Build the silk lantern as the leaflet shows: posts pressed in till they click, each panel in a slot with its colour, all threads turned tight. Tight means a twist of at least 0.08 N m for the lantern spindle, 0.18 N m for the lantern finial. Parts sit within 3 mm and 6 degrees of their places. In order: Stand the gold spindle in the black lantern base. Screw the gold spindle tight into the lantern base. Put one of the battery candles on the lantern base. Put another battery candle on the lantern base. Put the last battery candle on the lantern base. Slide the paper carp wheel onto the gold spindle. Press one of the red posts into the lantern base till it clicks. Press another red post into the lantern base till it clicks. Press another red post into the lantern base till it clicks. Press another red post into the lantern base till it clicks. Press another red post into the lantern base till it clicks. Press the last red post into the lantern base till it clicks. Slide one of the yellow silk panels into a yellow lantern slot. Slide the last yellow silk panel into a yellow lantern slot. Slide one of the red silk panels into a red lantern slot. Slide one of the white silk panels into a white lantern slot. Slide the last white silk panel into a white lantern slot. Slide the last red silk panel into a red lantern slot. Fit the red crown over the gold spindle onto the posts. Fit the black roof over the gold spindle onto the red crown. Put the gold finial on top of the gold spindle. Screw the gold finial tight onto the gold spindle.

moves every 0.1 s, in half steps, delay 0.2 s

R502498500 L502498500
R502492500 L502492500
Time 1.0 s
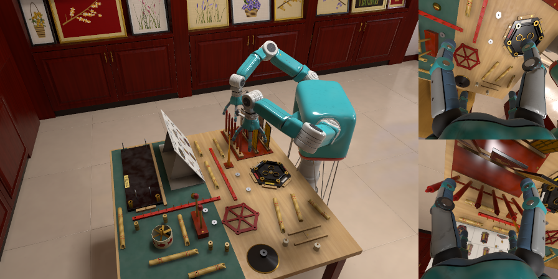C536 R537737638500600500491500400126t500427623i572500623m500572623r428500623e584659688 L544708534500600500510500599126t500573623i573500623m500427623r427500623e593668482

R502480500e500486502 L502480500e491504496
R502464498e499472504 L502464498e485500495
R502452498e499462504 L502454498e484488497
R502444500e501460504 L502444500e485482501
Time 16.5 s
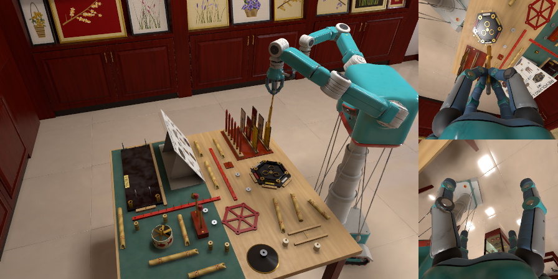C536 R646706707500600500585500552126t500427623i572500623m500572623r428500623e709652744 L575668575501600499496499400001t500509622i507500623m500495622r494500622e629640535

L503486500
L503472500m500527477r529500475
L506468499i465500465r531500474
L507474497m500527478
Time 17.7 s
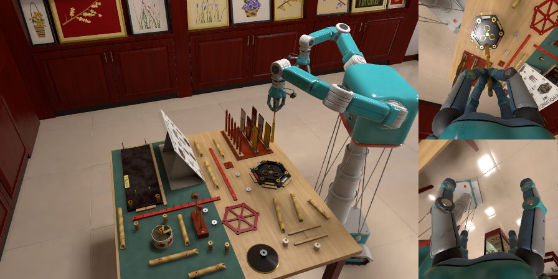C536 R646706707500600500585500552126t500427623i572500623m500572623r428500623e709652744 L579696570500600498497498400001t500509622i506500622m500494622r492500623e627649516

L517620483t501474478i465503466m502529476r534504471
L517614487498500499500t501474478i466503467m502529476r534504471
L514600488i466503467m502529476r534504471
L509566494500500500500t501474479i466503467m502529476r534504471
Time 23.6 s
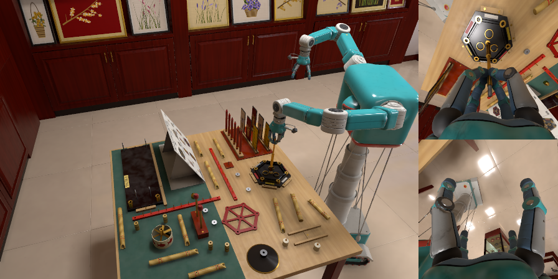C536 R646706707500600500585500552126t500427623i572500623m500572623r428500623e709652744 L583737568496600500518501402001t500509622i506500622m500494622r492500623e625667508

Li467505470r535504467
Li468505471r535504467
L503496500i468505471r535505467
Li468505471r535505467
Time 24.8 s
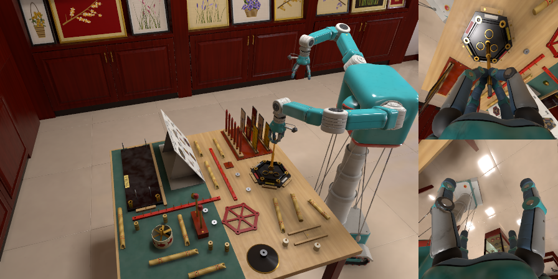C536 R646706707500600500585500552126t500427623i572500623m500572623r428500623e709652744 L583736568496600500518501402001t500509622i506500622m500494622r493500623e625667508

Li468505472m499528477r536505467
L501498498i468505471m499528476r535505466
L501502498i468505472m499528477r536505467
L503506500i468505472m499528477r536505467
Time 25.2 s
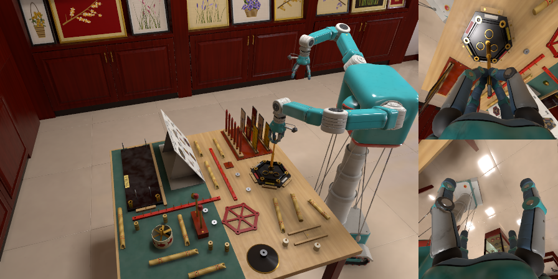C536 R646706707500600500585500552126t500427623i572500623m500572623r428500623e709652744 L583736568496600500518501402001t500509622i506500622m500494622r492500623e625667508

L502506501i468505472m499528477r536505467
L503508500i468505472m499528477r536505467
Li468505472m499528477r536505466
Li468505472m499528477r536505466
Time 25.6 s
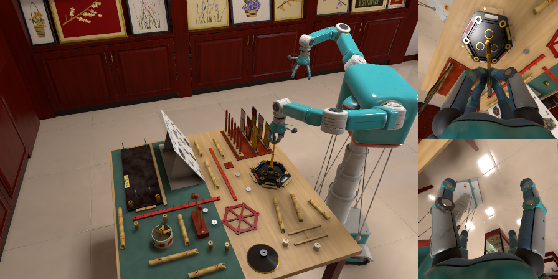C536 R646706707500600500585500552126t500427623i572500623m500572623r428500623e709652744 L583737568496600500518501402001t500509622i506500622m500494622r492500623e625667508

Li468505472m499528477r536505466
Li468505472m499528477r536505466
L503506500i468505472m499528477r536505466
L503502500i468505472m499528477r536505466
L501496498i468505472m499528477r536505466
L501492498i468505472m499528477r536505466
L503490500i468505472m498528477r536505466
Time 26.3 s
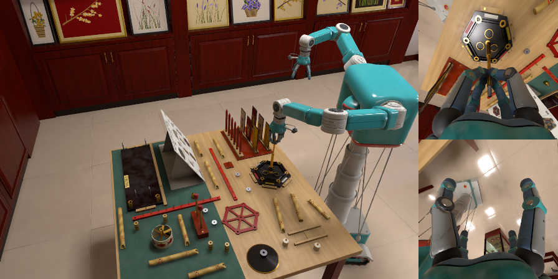C536 R646706707500600500585500552126t500427623i572500623m500572623r428500623e709652744 L583737568496600500518501402001t500509622i506500622m500494622r492500623e625667508

L502490501i468505472m498528477r536505466
L502492501i468505472m498528477r536505466
Li468505472m498528477r536505466
Li469505472m498528477r536505466
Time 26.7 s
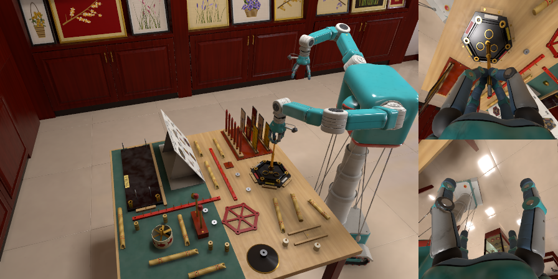C536 R646706707500600500585500552126t500427623i572500623m500572623r428500623e709652744 L583736568496600500518501402001t500509622i506500622m500494622r493500623e625667508

Lt499474479i469506472m498528477r536505466
Lt499474479i468506472m498528477r536505465
Lt499474479i469506472m498528477r536505466
Lt499474479i469506472m498528477r536505466
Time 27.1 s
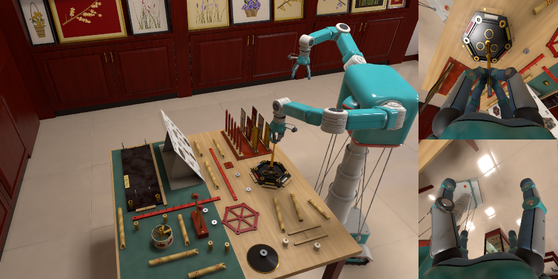C536 R646706707500600500585500552126t500427623i572500623m500572623r428500623e709652744 L583736568496600500518501402001t500509622i506500622m500494622r493500623e625666508

Li469506473m498528478r536505466
Li469506473m498528478r536505466
Li469506473m498528478r536505466
Lt499474479i469506472m498528477r536505465
Lt499474479i469506473m498528477r536505466
L503496500t499474479i469506473m498528477r536505466
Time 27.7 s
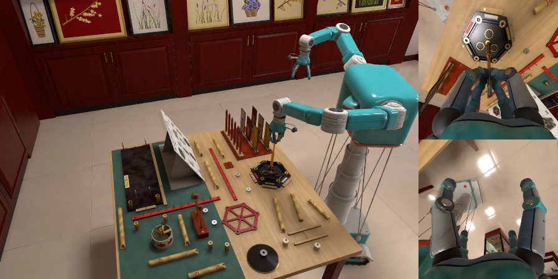C536 R646706707500600500585500552126t500427623i572500623m500572623r428500623e709652744 L583736568496600500518501402001t500509622i506500622m500494622r493500623e625666508

L504498501t499474479i469506473m498528477r536505466
Lt499474479i469506473m498528477r536505465
L504498501t499474479i469506473m498528477r536505465
Lt499474479i469506473m498528477r536505465
L504498498t499474479i469506473m498528477r536505465
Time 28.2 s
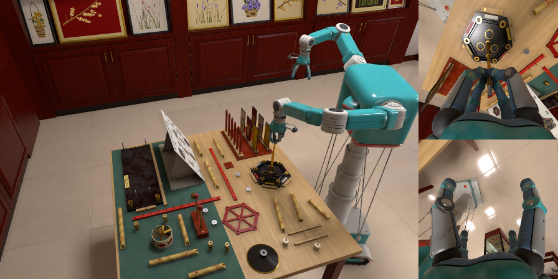C536 R646706707500600500585500552126t500427623i572500623m500572623r428500623e709652744 L583736568496600500518501402001t500509622i506500622m500494622r493500623e625667508

L504502498t499474479i469506473m498528477r536505465
L503506500t499474479i469506473m498528477r536505465
L502506501t499474479i469506473m498528477r536505465
L502504501t499474479i469506473m498528477r536505465
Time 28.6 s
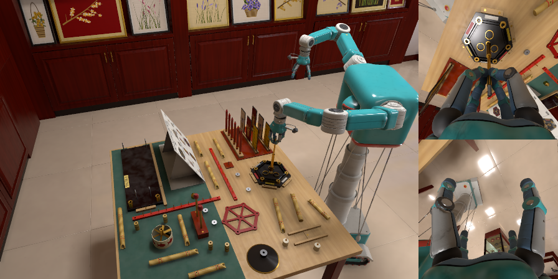C536 R646706707500600500585500552126t500427623i572500623m500572623r428500623e709652744 L584737568496600500518501402001t500509622i506500622m500494622r493500623e625667508

Lt499474479i469506473m498528477r536505465
Lt499474479i469506473m498528477r536505465
Lt499474479i469506473m498528477r536505465
Lt499474479i469506473m498528477r536505465
L501498498t499472477i467506470m498530474r539504459
L499500494503500500500t499472476i467506469m498531473r539504458
L499502492504500498500t499472476i467506469m498531473r539504458
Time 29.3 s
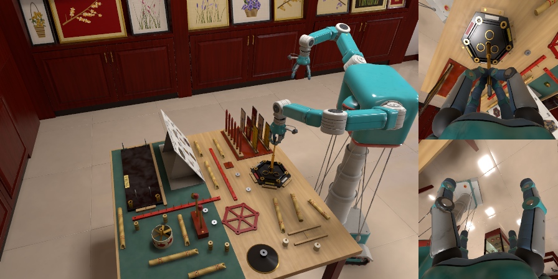C536 R646706707500600500585500552126t500427623i572500623m500572623r428500623e709652744 L583738568496600500518501402001t500509622i506500622m500494622r493500623e625668508

L499502494t499472476i467506469m498531473r538505460
L501502498500514500500t499472476i467506469m498531473r538505460
L504502498499558502500t499472476i467506469m498530473r538505460
L502502497497598500500t499472476i467506469m498530473r538505460e501500498
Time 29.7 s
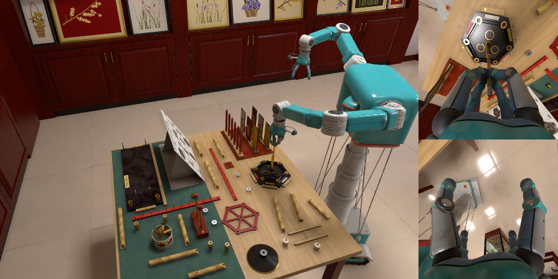C536 R646706707500600500585500552126t500427623i572500623m500572623r428500623e709652744 L583739567497600502517502401001t500509622i506500622m500495622r493500623e625669507

L502502497496616502500t499472476i467506469m498530473r538505460
L502502497496620502500t499472476i467506469m498530473r538505460
L501502496496620502500t499472476i467506469m498530473r538505460
L501502496496620502500t499472477i467506470m497530474r538505461
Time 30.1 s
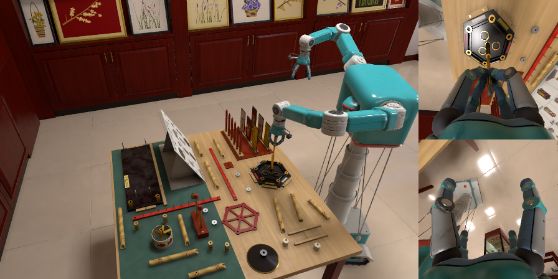C536 R646706707500600500585500552126t500427623i572500623m500572623r428500623e709652744 L583739567497600503448501414001t500509622i506500622m500495622r493500622e625669506

L501502496495620504500t499472477i467506470m497530474r538505461
L499502494495620504500t499472476i467506470m497530474r538505460
L498502496496620502500t499472476i467506470m497530474r538505460
L498502496496618502500t499472477i467506470m497530474r538505461
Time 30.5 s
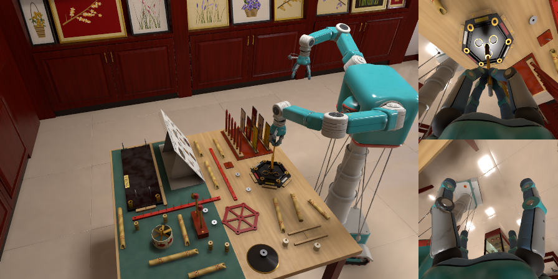C536 R646706707500600500585500552126t500427623i572500623m500572623r428500623e709652744 L583739566497600503401497486001t500509622i506500622m500495622r493500622e625671505

L497502498496618502500t499472476i467506470m497530474r538505460
L497502498496620502500t499472476i467506470m497530474r538505460e500504500
L497502498495620504500t499472476i467506470m497530474r538505460
L496502499495620504500t499472476i467506470m497530474r538505460
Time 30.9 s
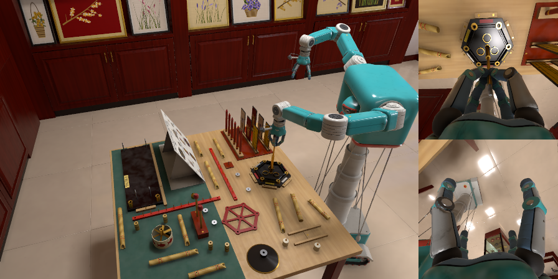C536 R646706707500600500585500552126t500427623i572500623m500572623r428500623e709652744 L583739566498600502426497567001t500509622i506500622m500495622r493500622e625672505

L496502499496620502500t499472477i467506470m497530474r538505461
L497502500496620502500t499472476i467506470m497530474r538505460
L496502502498620503500t499472476i467506470m497530474r538505460
L498502503496620502500t499472476i467506470m497530474r538505460
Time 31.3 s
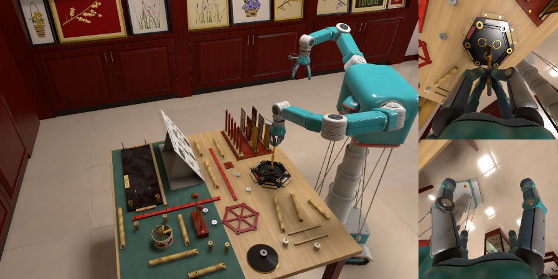C536 R646706707500600500585500552126t500427623i572500623m500572623r428500623e709652744 L583739566498600502506498600001t500509622i506500622m500495622r493500622e625673506

L498502503496620502500t499472476i467506470m497530474r538505460e498498506
L499502504496620502500t499472476i467506470m497530474r538505460
L500502503496620502500t499472476i467506470m497530474r538505460
L500502503496620502500t499472476i467506470m497530474r538505460
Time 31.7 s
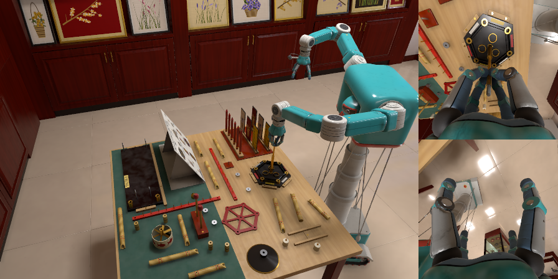C536 R646706707500600500585500552126t500427623i572500623m500572623r428500623e709652744 L582739566497600501581501559001t500509622i506500622m500495622r493500622e625673506

L502502504496620502500t499472476i467506470m497530474r538505460
L503502502496620502500t499472476i467506470m497530475r538505461
L503502502497620500500t499472476i467506470m497530474r538505460
L503504502497604500500t499480486i476503482m498521485r529502476
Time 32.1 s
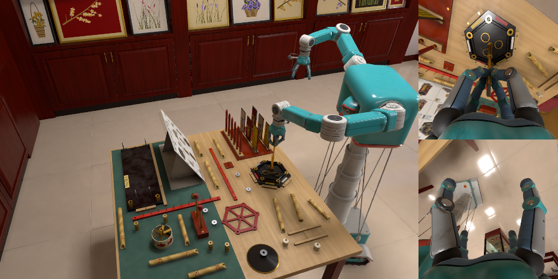C536 R646706707500600500585500552126t500427623i572500623m500572623r428500623e709652744 L582739567496600501597504475001t500509622i506500622m500495622r493500622e625675506

L504502501499558502500t500495497i494501497m499506497r508501496
L503502500498518499500t500501500i501500500m500499500r499500500
L501500498498500496500t500502500i502500500m500498500r498500500
L501498496497482493500t500503500i503500500m500497500r497500500
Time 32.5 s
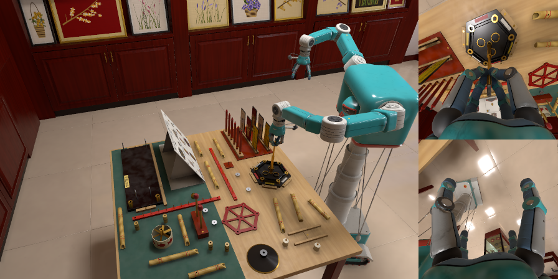C536 R646706707500600500585500552126t500427623i572500623m500572623r428500623e709652744 L583739567496600502567504426003t500510622i507500623m500494623r492500623e625675505

L502498497498440496500m500497499
L501498498498400499500i502500499r498500499e498492506
L503498500500386500500t500499499
L502498501500382500500r499500500
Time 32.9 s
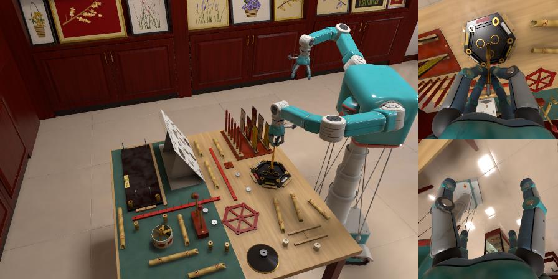C536 R646706707500600500585500552126t500427623i572500623m500572623r428500623e709652744 L583739566500600500586500449009t500513623i511500623m500490622r489500623e624675507

L501498498500382500500t500500501i503500500m500497500r498500500
L501496498502382501500t500501501i503500501m500496501r497500501
L501496498502382501500t500502501
L502498501500382500500e500490503
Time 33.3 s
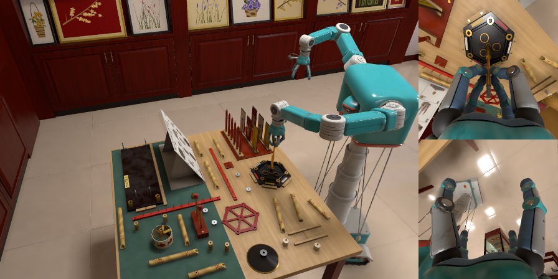C536 R646706707500600500585500552126t500427623i572500623m500572623r428500623e709652744 L583739566500600500594500534010t500513623i512500622m500489622r488500622e624674507

L502498501500382500500
L502496501500382500500i501500500
L501496498500382500500
L501496498500382500500
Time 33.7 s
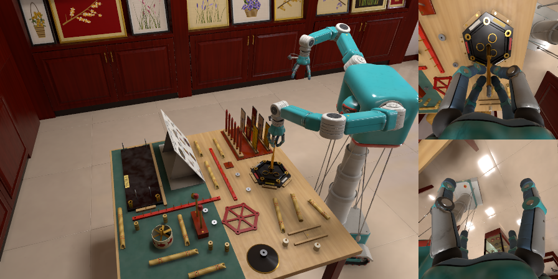C536 R646706707500600500585500552126t500427623i572500623m500572623r428500623e709652744 L583740566500600500534500594014t500514623i514500623m500486623r486500623e624672507

L502498501500384500500
L502498501502384501500
L503498500502382501500
L501496498500382500500e500488503
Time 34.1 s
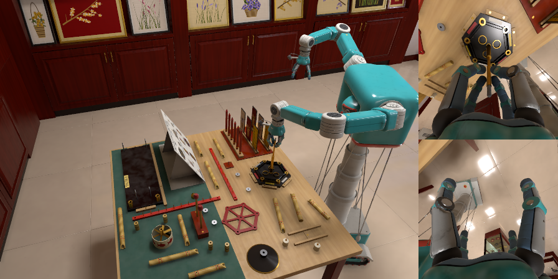C536 R646706707500600500585500552126t500427623i572500623m500572623r428500623e709652744 L583739566500600500450500586015t500514623i515500623m500486623r486500623e624672507

L503496500501382498500
L502496501500382500500
L503498500500382500500
L502498501500382500500
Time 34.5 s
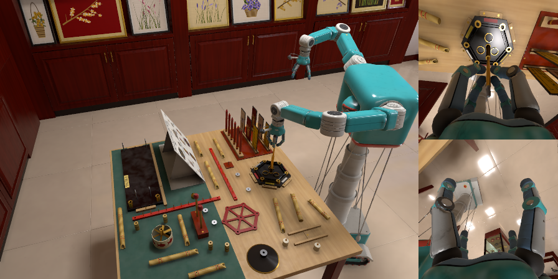C536 R646706707500600500585500552126t500427623i572500623m500572623r428500623e709652744 L583739566500600501401500516015t500514623i515500623m500486623r486500623e624670508

L500498500501382498500
L500498500501382498500
L501498498500382500500e501482506
L503496500500382500500t500495500i495500500m500504500r505500500
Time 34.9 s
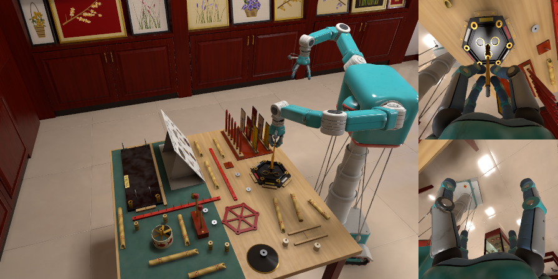C536 R646706707500600500585500552126t500427623i572500623m500572623r428500623e709652744 L583739566500600501425501434015t500514623i515500623m500486623r486500623e624668508

L503496500500382500500
L503498500500396500500t500495500i495500500m500504500r505500500
L500496500500436500500t500495500i495500500m500505500r505500500
L500496500501474498500t500495500i495500500r505500500
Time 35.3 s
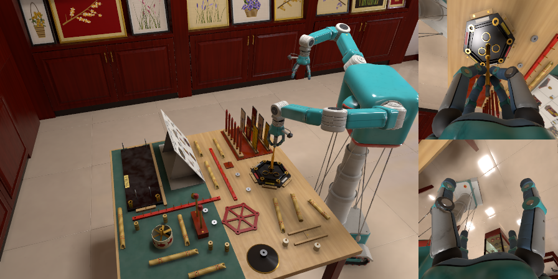C536 R646706707500600500585500552126t500427623i572500623m500572623r428500623e709652744 L583739566499600501493501400009t500511623i512500623m500488623r488500623e625666509

Lt500500499i499500500m500500499r506500500
Lt500496498i495500497m500505498r505500498
Lt500485490i478500485m500521486r521500485
Lt500475481i465500470m500533472r532500470
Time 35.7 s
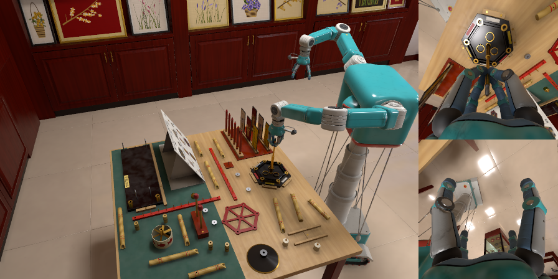C536 R646706707500600500585500552126t500427623i572500623m500572623r428500623e709652744 L583739566500600501522501402005t500509624i510500624m500490623r492500625e625665509

L503498500499514502500t500472476i460500461m500537463r536500462
L503496502499558502500t500473478m500537464r535500464
L503496502500600500500r534500465
L503496502500616500500t500474479
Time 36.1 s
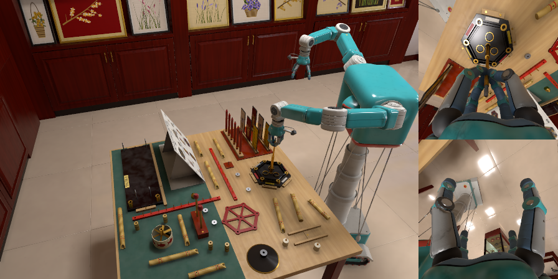C536 R646706707500600500585500552126t500427623i572500623m500572623r428500623e709652744 L582740566499600501513501401000t500505622i509500623m500492622r495500622e625666509

L504496501500618500500
L504496501499618502500
L503496500499618502500
L504496498500618500500
